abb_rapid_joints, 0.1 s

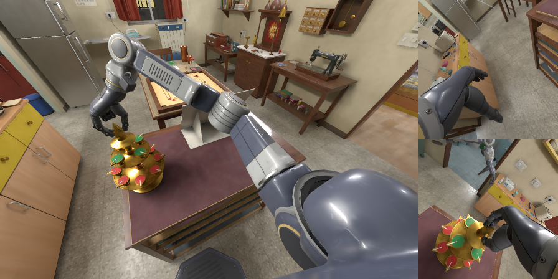R joints -1 96 -61 45 100 -88 -44, 546 94 1142, 1 0 -100, -5 100 0, 23, tips 13 28 124, 24 67 125, 6 66 125, -9 40 61, -21 40 56. L joints 88 60 -52 84 63 -83 -18, 429 557 982, 0 0 -100, -100 -9 0, 96, tips 15 12 123, 21 -106 124, 4 -106 125, -13 -107 122, -28 -104 102. Torso joints 580. Base. Head -25 45. Camera 108 -31 1443, 64 -30 -71, -42 -91 0
T_ROB_R: MoveAbsJ [-0.9,95.7,-60.7,45.1,99.6,-88.0,-43.8], vmax, fine, tool0;
T_ROB_R: g_MoveTo 23.5;
T_ROB_R: Set_thumb [13.4,28.0,123.7];
T_ROB_R: Set_index [23.9,66.7,125.4];
T_ROB_R: Set_middle [5.9,66.3,125.2];
T_ROB_R: Set_ring [-9.5,39.9,61.3];
T_ROB_R: Set_little [-20.9,39.8,55.5];
T_ROB_L: MoveAbsJ [88.4,59.8,-52.2,83.8,63.1,-82.9,-18.0], vmax, fine, tool0;
T_ROB_L: g_MoveTo 96.0;
T_ROB_L: Set_thumb [15.1,12.0,123.1];
T_ROB_L: Set_index [21.1,-105.7,124.2];
T_ROB_L: Set_middle [4.0,-106.2,125.3];
T_ROB_L: Set_ring [-12.5,-106.9,121.5];
T_ROB_L: Set_little [-28.1,-104.4,102.2];
Set_torso [579.5];
Set_base [0.0,0.0,0.0];
Set_head [-24.9,44.9];

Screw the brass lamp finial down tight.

T_ROB_R: MoveAbsJ [3.1,95.3,-62.5,55.2,94.3,-81.9,-25.4], vmax, fine, tool0;
T_ROB_R: g_MoveTo 8.8;
T_ROB_R: Set_thumb [19.0,58.4,111.8];
T_ROB_R: Set_index [21.4,49.7,120.0];
T_ROB_R: Set_middle [5.4,51.2,118.6];
T_ROB_R: Set_ring [-9.5,40.0,59.0];
T_ROB_R: Set_little [-20.9,40.3,53.5];
T_ROB_L: MoveAbsJ [88.4,59.9,-52.2,83.8,63.2,-82.9,-18.0], vmax, fine, tool0;
Set_base [0.0,0.1,0.0];
